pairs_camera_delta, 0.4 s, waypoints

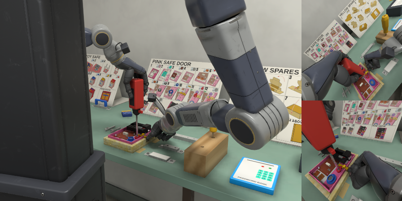R -6 140 997, -61 65 45, 39 -25 89, 0, tips 21 44 81, 17 48 124, 6 44 75, -10 40 66, -22 39 60. L -51 -24 960, 4 97 25, -81 18 -56, 35, tips 18 -22 124, 19 -72 126, 3 -71 125, -13 -65 121, -28 -84 110. Base. Camera 428, -1 -96 -27

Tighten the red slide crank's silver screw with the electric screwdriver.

R: position x=+0 y=+0 z=+0 rotation rx=-0.3 ry=-0.1 rz=-0.6 thumb thumb_x=+0 thumb_y=+0 thumb_z=+0 index index_x=+0 index_y=+0 index_z=+0 middle middle_x=+0 middle_y=+0 middle_z=+0 ring ring_x=+0 ring_y=-1 ring_z=+0 little little_x=-1 little_y=+0 little_z=+1 | L: position x=+2 y=+1 z=+2 rotation rx=-0.2 ry=-7.1 rz=-2.0 grip=-15 thumb thumb_x=-4 thumb_y=-42 thumb_z=-17 index index_x=+1 index_y=+25 index_z=-8 middle middle_x=+0 middle_y=+11 middle_z=-4 ring ring_x=+2 ring_y=+5 ring_z=-1 little little_x=+0 little_y=+0 little_z=+0 | base forward=+0 left=+0 turn_left=+0.0
